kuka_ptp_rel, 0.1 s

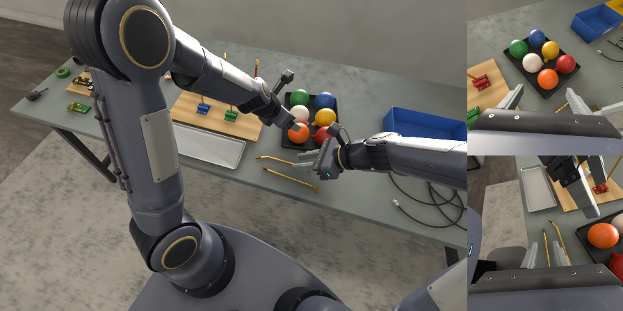R joints -20 37 -8 109 47 39 64, 424 29 120, -2 69 -73, 100 1 -1, 30. L joints -18 24 -13 116 34 6 122, 529 122 157, 59 -31 -75, -45 -89 1, 87. Torso joints 465. Camera 33 34 690, 47 26 -85, 49 -87 0

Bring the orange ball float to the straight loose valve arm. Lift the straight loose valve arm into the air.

R: PTP_REL {A1 -2.15, A2 2.47, A3 -0.67, A4 -1.36, A5 -1.59, A6 -0.93, A7 1.38}
L: PTP_REL {A1 -1.26, A2 3.04, A3 -1.38, A4 -2.60, A5 0.08, A6 1.45, A7 0.96}
